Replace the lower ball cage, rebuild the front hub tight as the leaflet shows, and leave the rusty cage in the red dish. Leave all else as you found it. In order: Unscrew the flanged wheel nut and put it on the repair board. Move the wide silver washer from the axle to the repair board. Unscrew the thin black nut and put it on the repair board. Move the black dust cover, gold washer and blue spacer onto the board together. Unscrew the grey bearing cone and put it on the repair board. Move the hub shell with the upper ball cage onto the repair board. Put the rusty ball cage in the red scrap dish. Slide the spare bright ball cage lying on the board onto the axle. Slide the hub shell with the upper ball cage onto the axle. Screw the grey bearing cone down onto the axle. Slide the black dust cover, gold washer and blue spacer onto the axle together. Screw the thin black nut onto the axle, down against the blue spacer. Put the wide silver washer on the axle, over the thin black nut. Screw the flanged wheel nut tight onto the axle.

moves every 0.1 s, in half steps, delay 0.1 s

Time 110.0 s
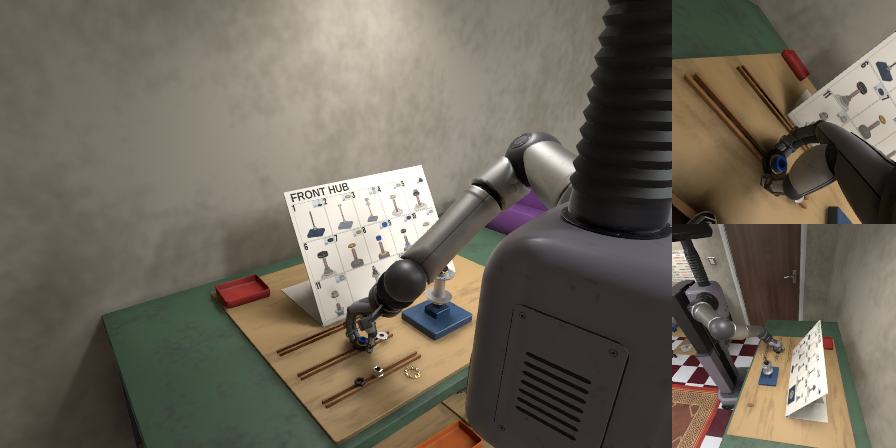C522 R512631421500600500442500582032t512515605i520560605m505561605r492536547e582541421

R500478498t500496500i500504500m500504500
R504456500500502500500t500495500i500506500m500506500r500499502
R515432509500514500500t500497500i500505500r500499504
R533418516500526500500i500504500r500499504
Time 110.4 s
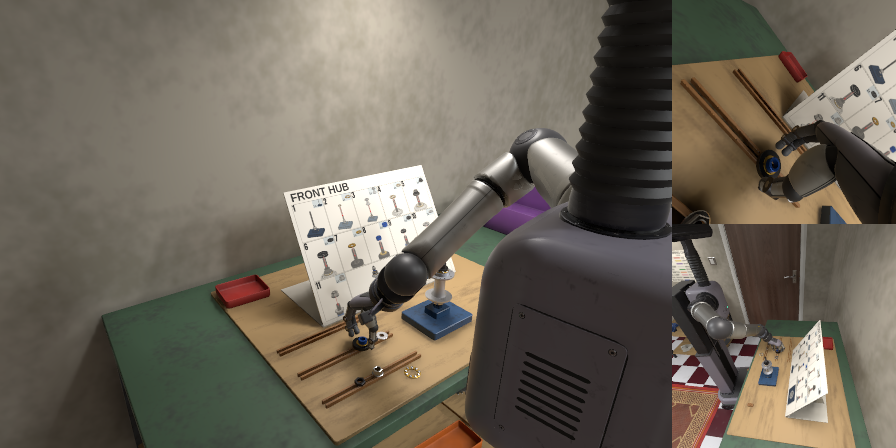C522 R513625422500600500444500583043t512511605i520566605m506567605r492535548e585538421

R547406523500538500500r500499505
R554398528500542500500r500499505
R558392530500546500500
R560390530500548500500
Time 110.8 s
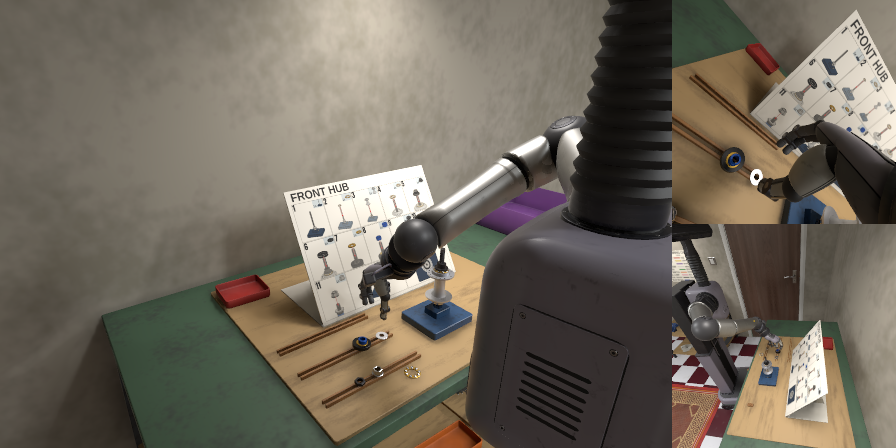C522 R521609427499600500464500593044t512511605i520567605m506568605r492534554e598533417

R560390530500548498500r500500501
R562392532500548498500
R570404539500550498500
R581422545500552498500
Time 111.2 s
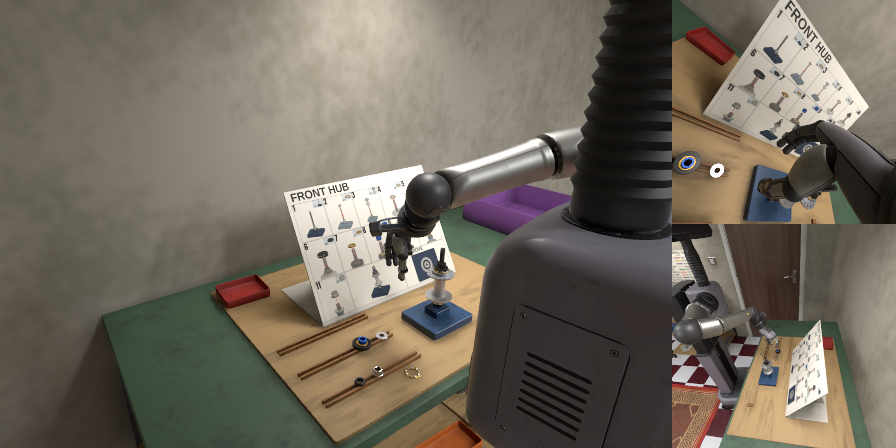C522 R532591432499600500491500600045t512510605i520567605m506568605r492534555e609534412

R595452552500552498500
R601478555500550498500
R593498550500544498500
R576504541500534498500
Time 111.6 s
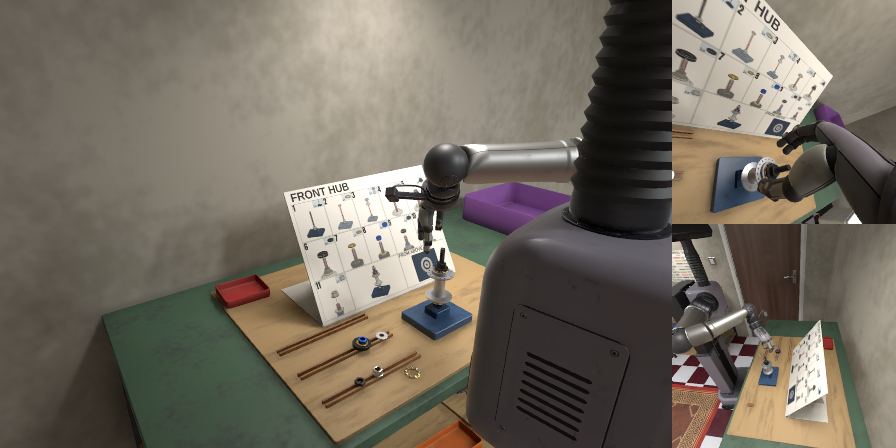C522 R548585441499600500520500598045t512510605i520567605m506568605r492534555e619543407

R547504525500522498500
R521502511
hold
hold
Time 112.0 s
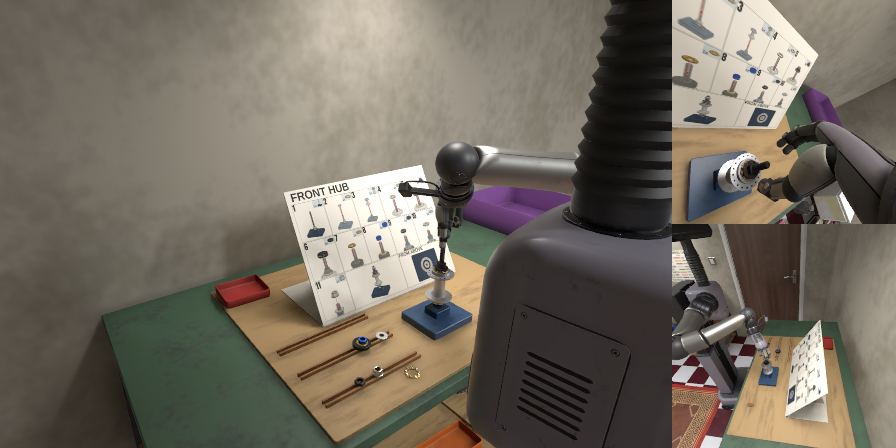C522 R554586444500600500529500596045t512510605i520567605m506568605r492534555e621547405

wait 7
R498498500
R496498500
hold
hold
hold
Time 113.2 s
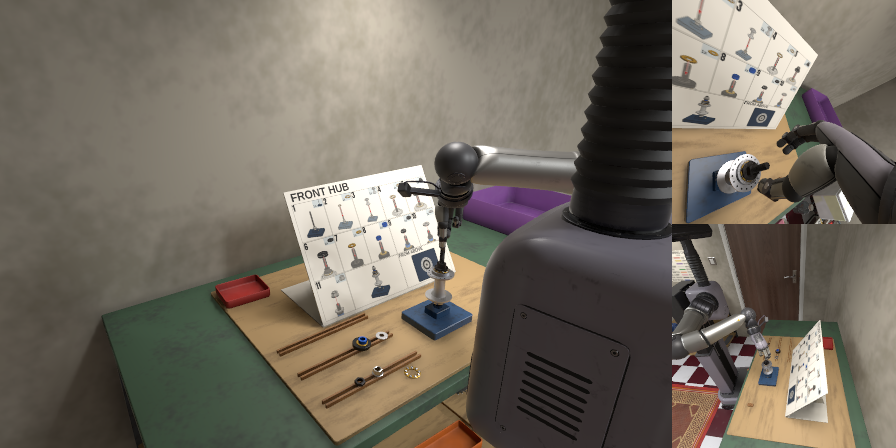C522 R554586445500600500529500596045t512510605i520567605m506568605r492534555e621547405

R500518498500526500500t500504500i500496500m500495500
R500538498500556500500t500505500i500495500
R498558498500590500500t500505500m500495500
R498562500502612500500t500505500i500495500m500495500e399424552
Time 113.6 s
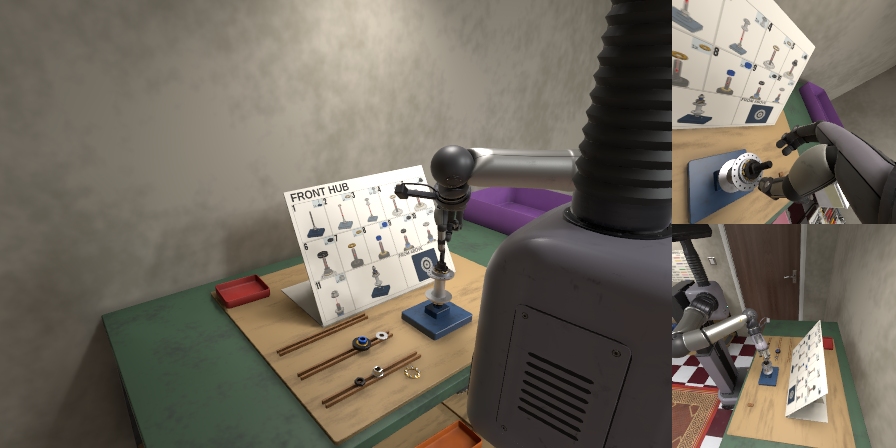C522 R554590444500600499546501589037t512514605i520564605m505564605r492534555e615539409

R498554500502626498500t500504500i500495500m500496500e391442549
R498540500502624498500t500504500m500497500e405466538
R498520498502590500500i500499500m500498499
Rt501508499i499497500m500496499r500500498
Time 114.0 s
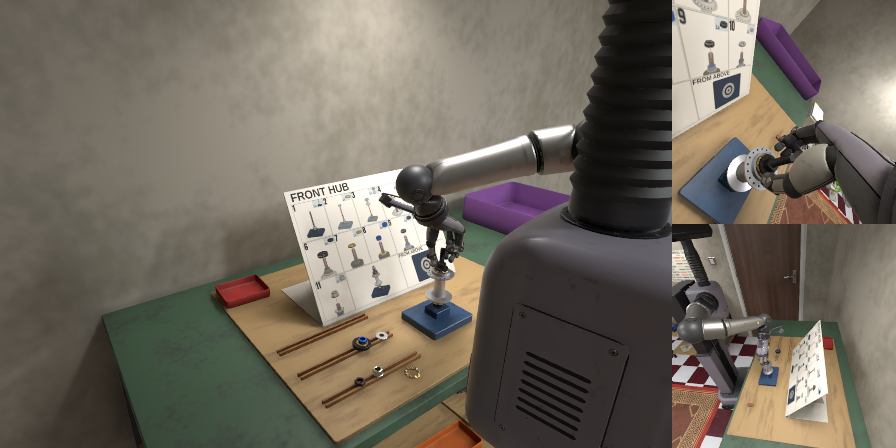C522 R554599445500600500592500538028t512518605i520559605m505559605r492534555e599532416

R498500496500516500500t500502500i500499500m500499500r499500500
Ri500500501r500500501
Rt500497500i500501500r500500501
Rt500498500m500501500
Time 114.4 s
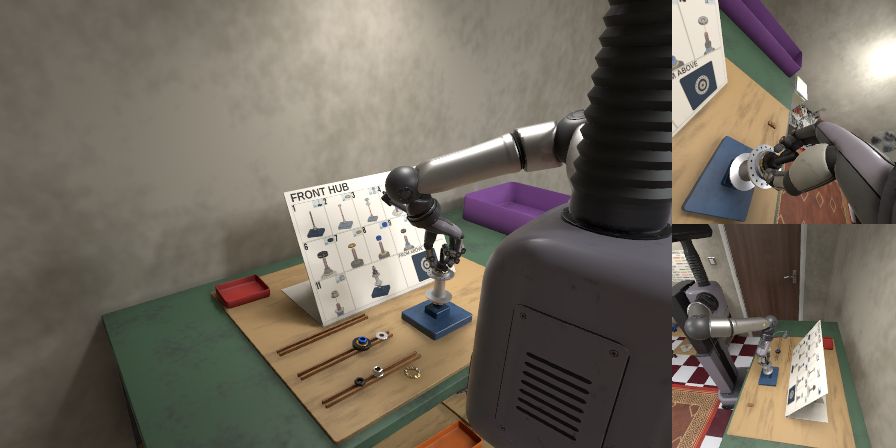C522 R554599444500600500597500526024t513521605i520558606m505558605r491534555e598531417

Rt500505500i500493500m500495500
Rt500505500i500495500
R500498498t500505500i500495500
Rt500505500i500494500m500495500
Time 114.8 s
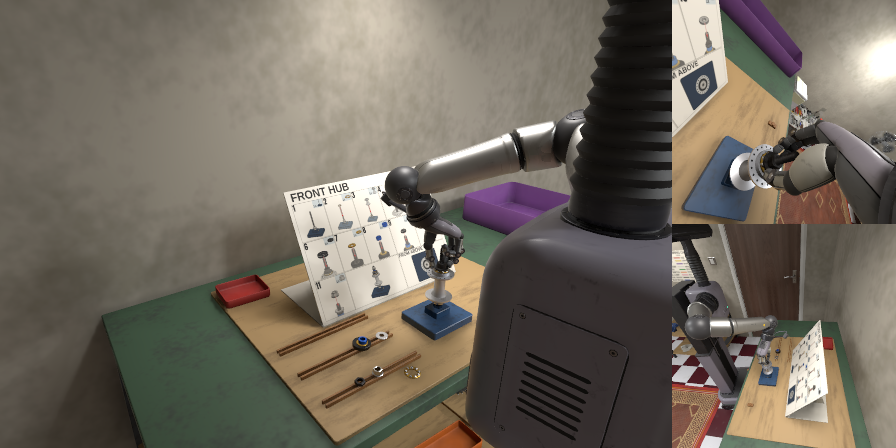C522 R554599444500600500596500526017t513524604i520554606m506554605r492534555e598531417

Ri500494500m499500500
Rt500504500i500499500m500501500
R498504498t500503499i499496499m500497499
R498512500t500508497i499494497m500494498r500500498
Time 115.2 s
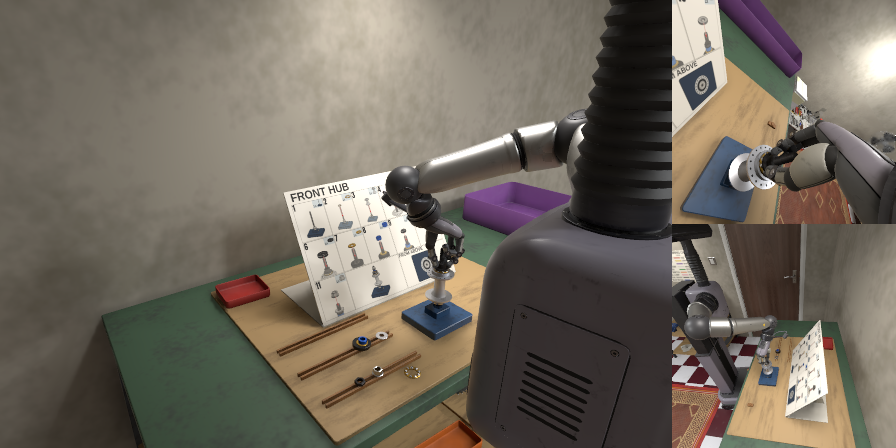C522 R554599444500600500596500526013t513527605i520552606m505554606r492534555e598531417

R498516498500486500500i499493497
R498516498500458500500t500506498i499494498m500496499r500500497
R498514498498424502500t501507498
R498512500498392502500t500509498i499493499r500500498
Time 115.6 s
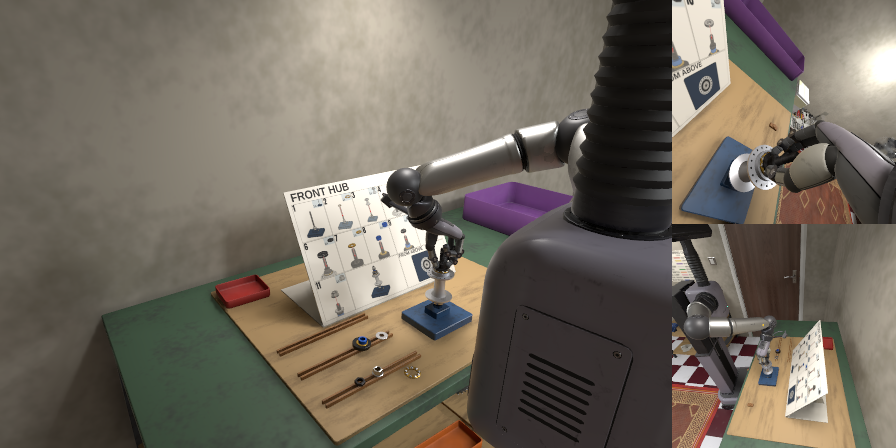C522 R554600444501600501592499538011t514527604i520552606m505550604r492534553e601532416

R496512500498372500500t499510497i499492498m500497499r500500498
R496514500498362500500t497511497m500497499r500500498
R494514498498358500500t497512496i499492497m500496498r500500498e624642416
R492514497498356500500t497514495r500501498
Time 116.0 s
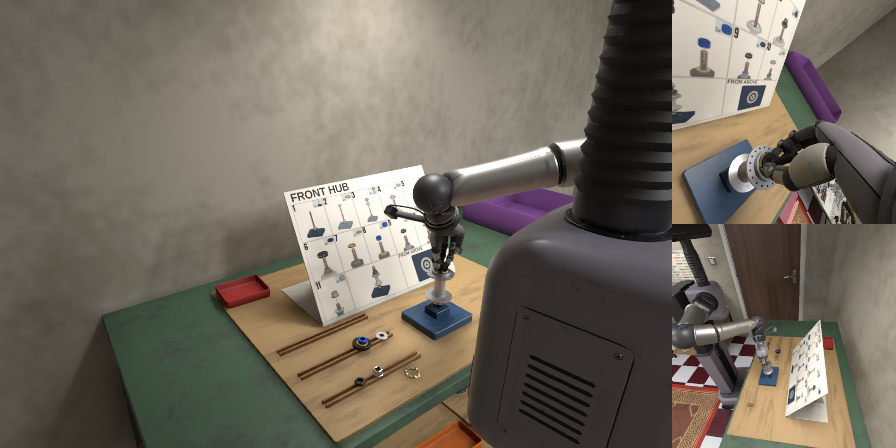C522 R554600445500600500545500589011t517527604i520551606m505549604r492534551e619546407

R496514496500356500500
R498514496500356498500
R498514496500358498500i499492498r500501498
R498514498500358500500
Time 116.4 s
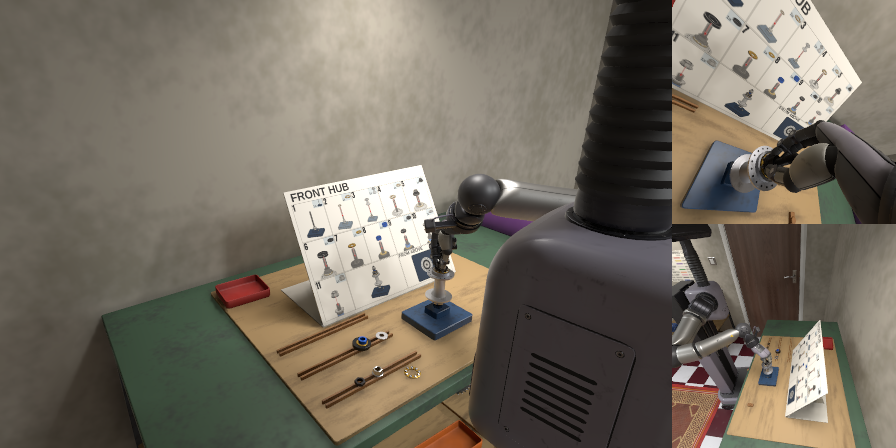C522 R554600445500600500464501593011t514527604i520551605m505550604r492535549e631564391

R498514498500358500500e507510484
R500514500500358502500
R498514500500358500500
R498514500498358500500
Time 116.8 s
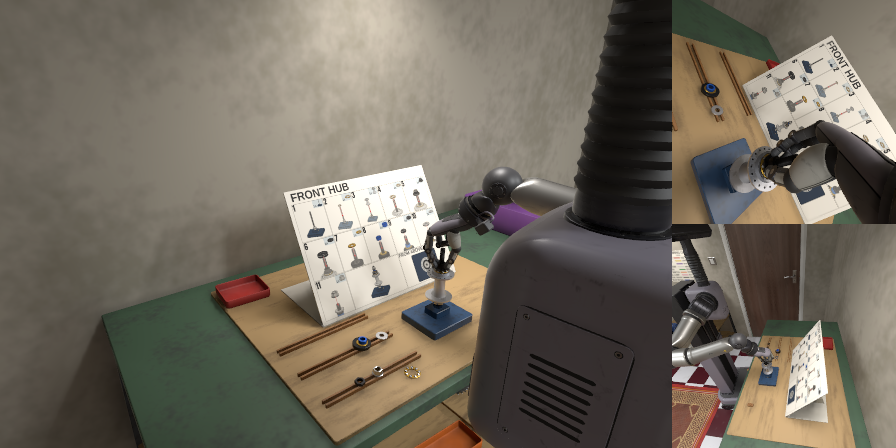C522 R554600444500600500407500538011t513526604i520550605m505550604r492536547e631564391

R498514500498356500500
R500512500498356500500
R500512502500358500500
R500512502500358500500
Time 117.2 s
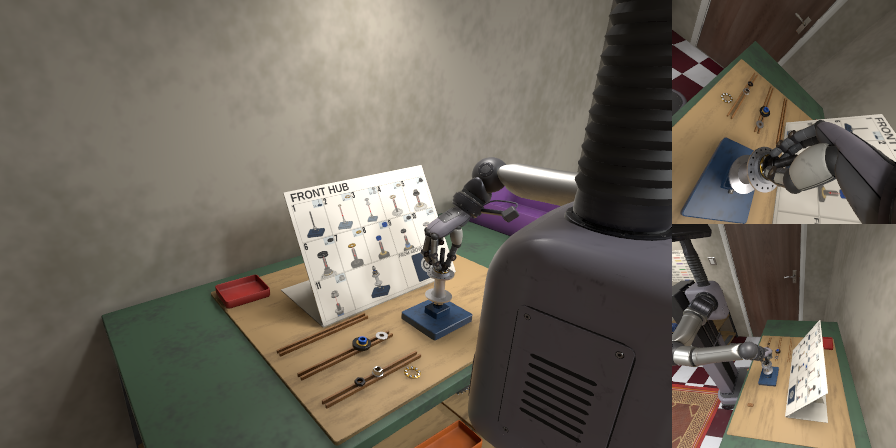C522 R554600444500600500410500457011t514525604i520549605m505549604r492536547e621548405

R498512502500358500500
R498512502500358500500
R496512502498358500500
R496512502498358500500
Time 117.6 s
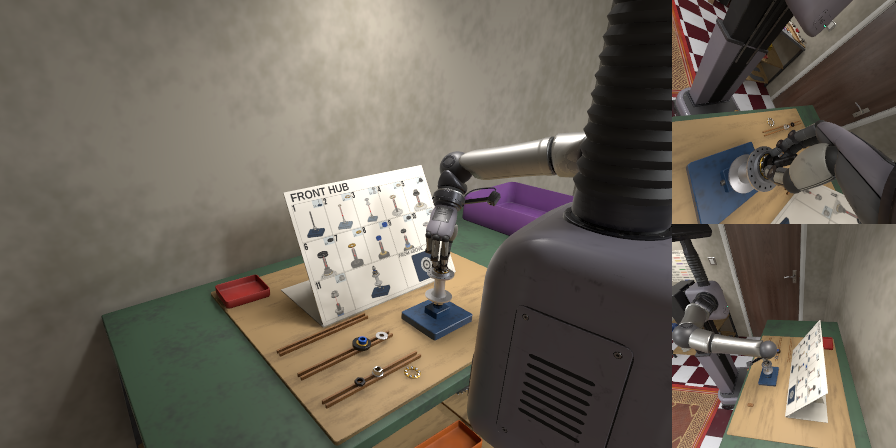C522 R554600444500600501469501405011t515526604i521549605m505549604r492536547e602533416

R496512502500358498500e414482525
R496512502500356500500e437486514
R494512502500382500500
R494512500498424500500
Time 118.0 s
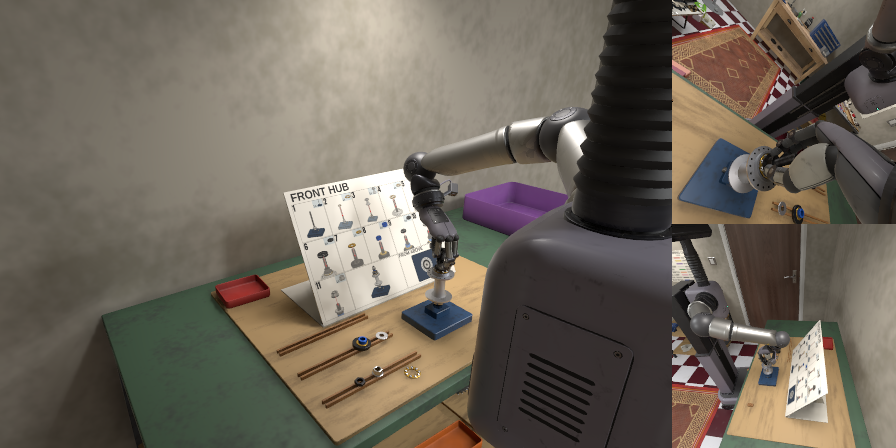C522 R554600444500600500548500412011t515526604i521549605m505549604r492536547e590530418

hold
hold
hold
hold
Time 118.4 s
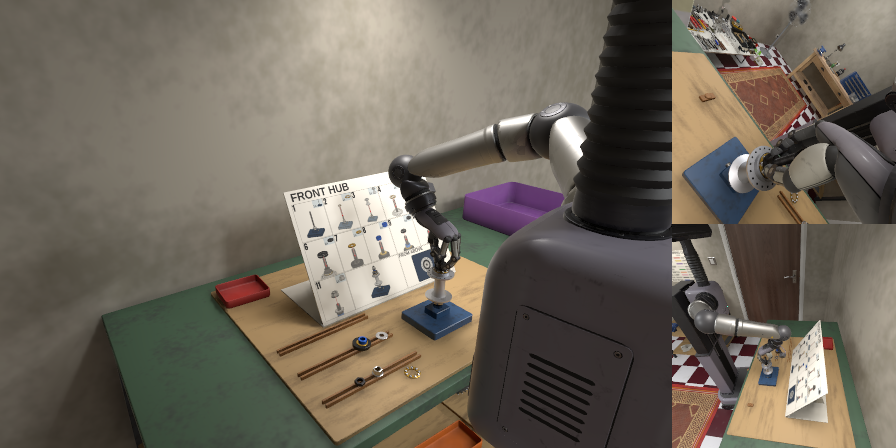C522 R554600444501600500567499426011t516526604i521550606m505549604r492536547e589529419

R496504500t499507498i499496499m500498499
R496496500500506502500t499500500i500499500m500499500
R496496500500542502500t500498500i500502500m500501500
R496496498502586500500t500497500i500503500m500502500
R496498498502618500500t500496500i500504499m500503499
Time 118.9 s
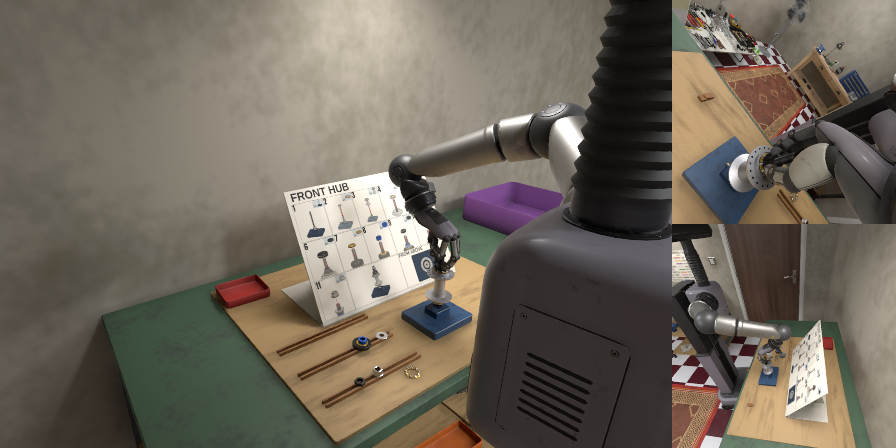C522 R554599445500600500558500418014t516525604i521552606m506552605r492536547e590530418

R498498498500632500500t499495500i500508499m500505499r500499502
R500498498500636502500t498497500i499507499m500506500r500499504
R500498498500638502500t498498500i499504500m500504501r500499504e600538468
R500498496500638500500m500502501r500499505
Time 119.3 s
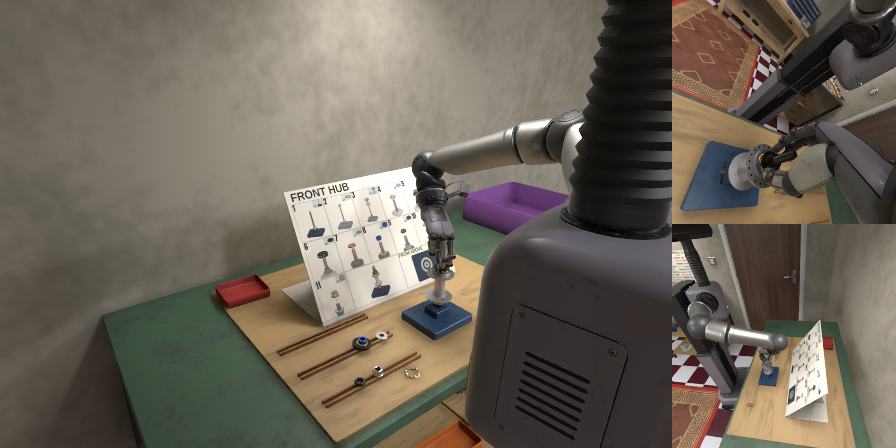C522 R554599445500600501486501401025t514521604i521559605m506557604r492535550e602533415

R500498496498636500500r500499505
R498498496498636502500t499499500
R496500496498636502500i500499500r500500502e601636418
R494500496500636502500
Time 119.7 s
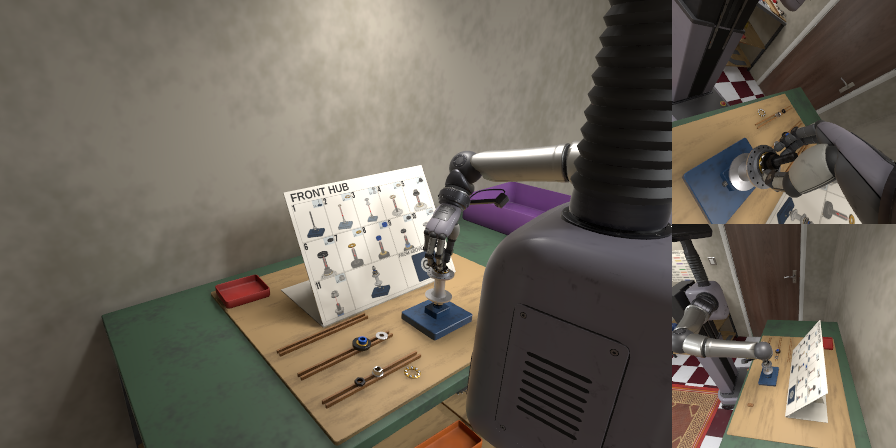C522 R554599445501600501419501441026t513520604i520559605m506558605r492533555e622549405

R496498498500638502500
R498496500500638500500
R500496500500638500500
R500496500500638500500e525532452
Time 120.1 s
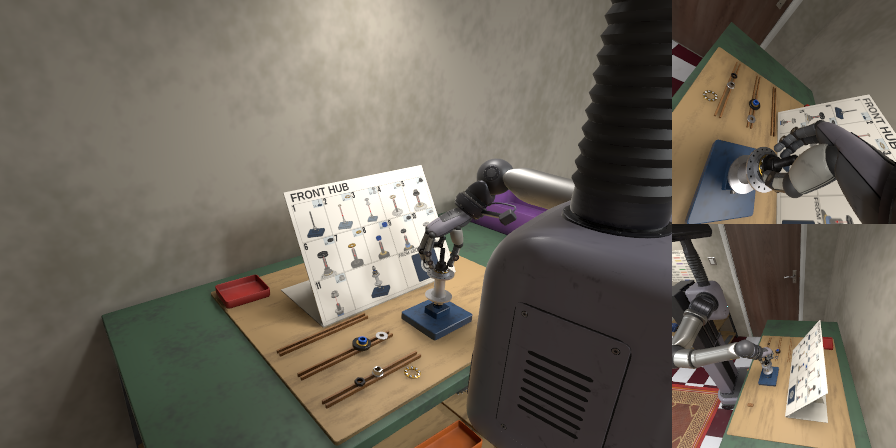C522 R554599444501600500401501516026t513520604i520558605m506558605r492534555e630564392

R500498500502638502500
R498498500502638502500
R496498500502638502500
R496498502502638500500
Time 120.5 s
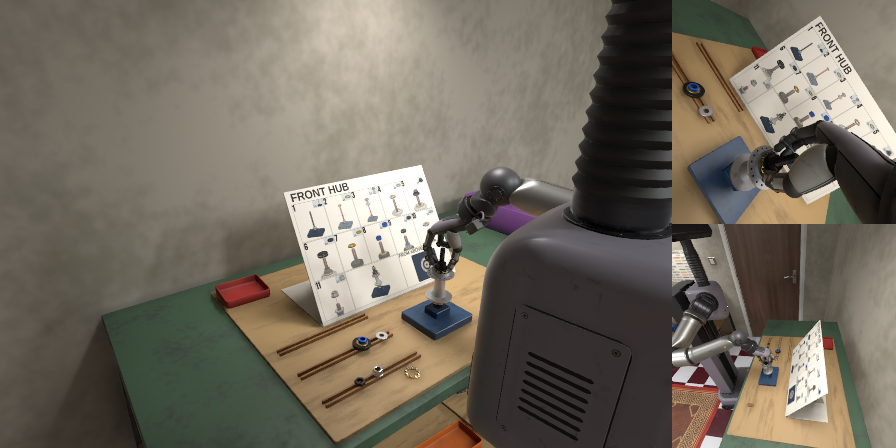C522 R554599444501600499443502582026t513520604i520558605m506558605r492534555e631565390

R496496502504638500500
R498498502504638500500
R500496502504638500500
R502496502502638498500
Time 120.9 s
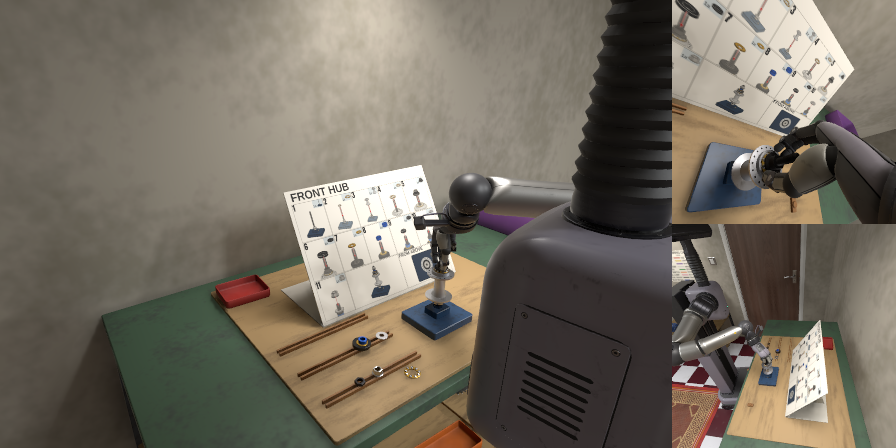C522 R554599444500600499518501598026t513520604i520558605m506558605r492534555e621548405

R500496502502638498500
R498496500502638498500
R496498498502630500500
R496498498502594500500
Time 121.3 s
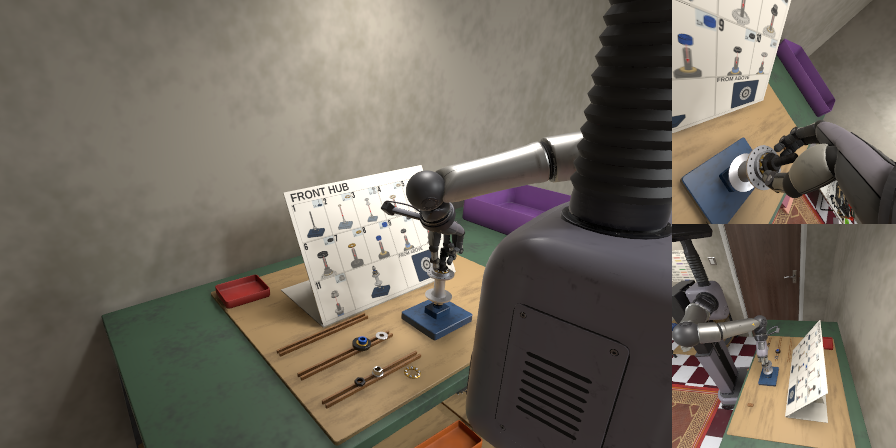C522 R554599445500600499583500555026t513520604i520558605m506558605r492534555e602531415

hold
hold
hold
hold
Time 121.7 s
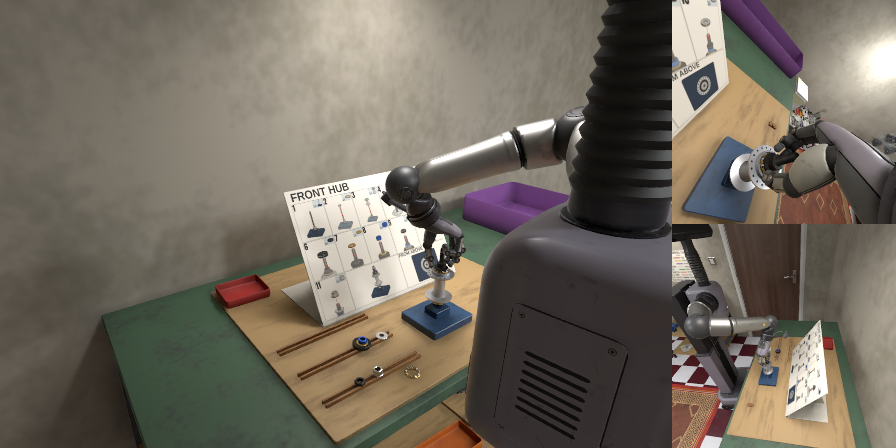C522 R554599445500600500596500527026t513520604i520558605m506558605r492534555e598530416

R498498498500500500500
hold
Rt500504500i500496500m500496500
hold
R500498496t500504500i500496500m500495500
Rt500504500i500496500m500495500
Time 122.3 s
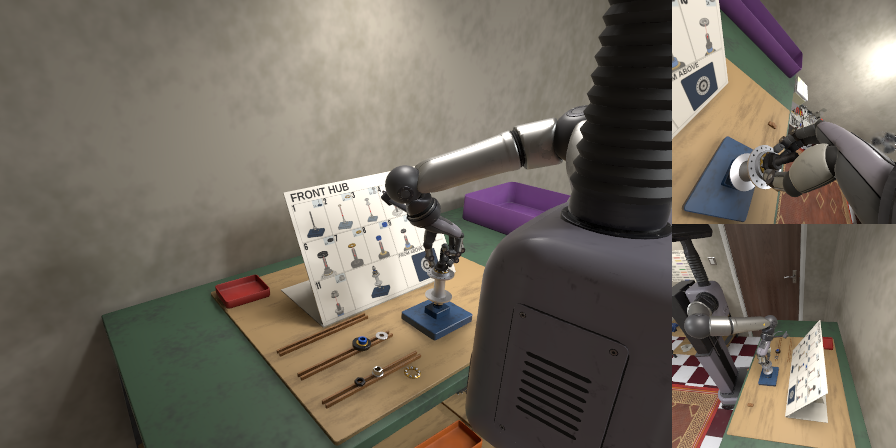C522 R554599445500600500596500527019t513523604i520555605m506555605r492534555e598530416

Ri500496500m500495500
Rt500503500i500496500m500499500
Rt500503500i499500500m500501500
Rt500502500
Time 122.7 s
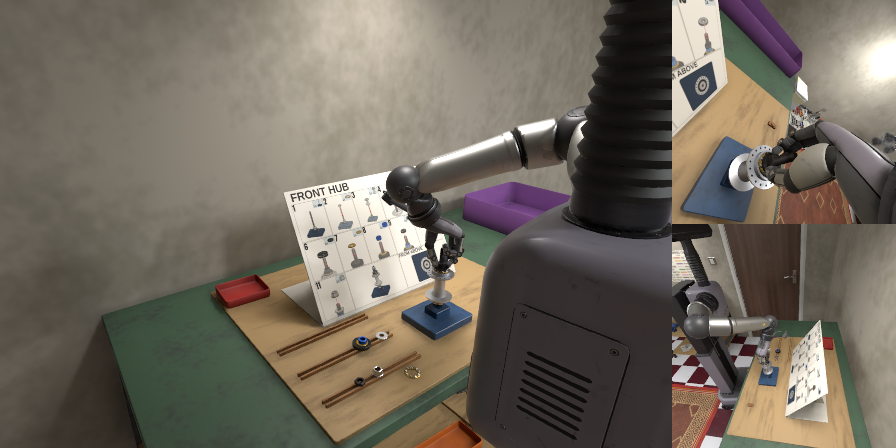C522 R554599444500600500596500527014t513526604i520552605m506553605r492534555e598530416

R498500498500486500500t500504499i499497499m500496499
R500500498500458500500t500508497i499493498m499492497r500500498
R500500498500424500500t501512496i499491498m499491497e553520483
R500498498500394500500t500509497i499493498m500493497r500500497
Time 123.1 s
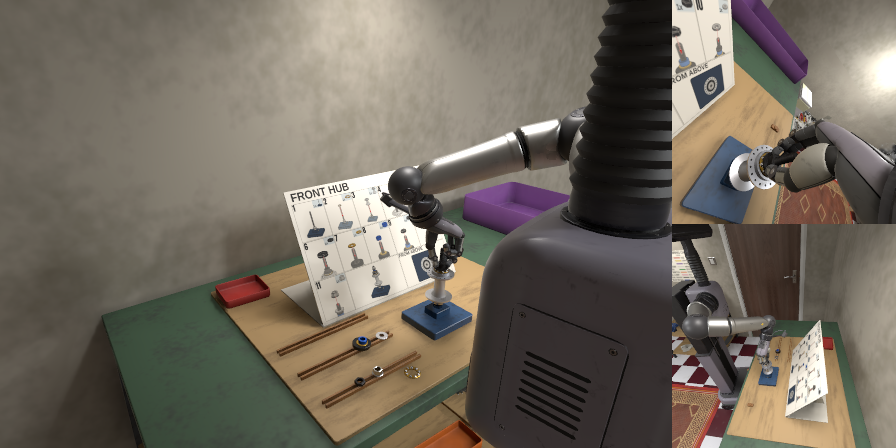C522 R554599445500600500589500545011t513528604i520551605m505551605r492534554e601531415

R498498498500374500500t500508497i500495498m500495498
R498498498500364500500t500510497r500500498
R496498496502360500500t500512496m500495498r500500498e624650414
R496498496502358500500i499495499m500494498r500500498
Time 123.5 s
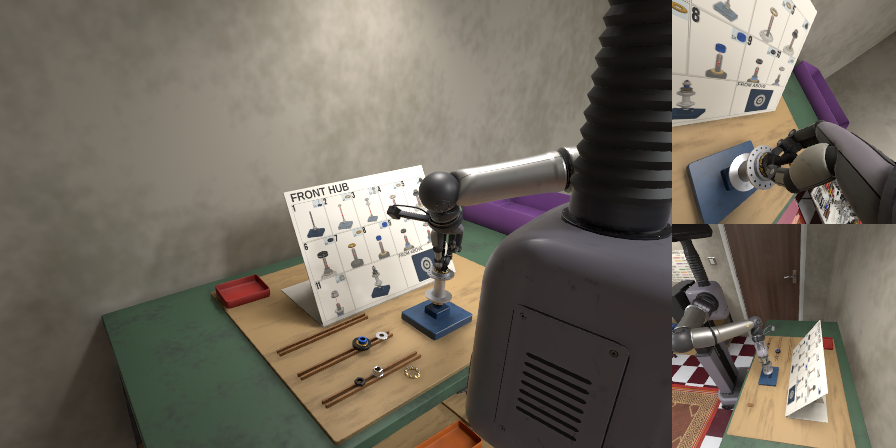C522 R554599444499600498534502594010t513528604i520550605m505551605r492534551e620546406

R498498498502358500500m500493497r500500498
R498498498502358498500r500500498
R498498498504360500500r500501498e533568426
R498498500504360500500
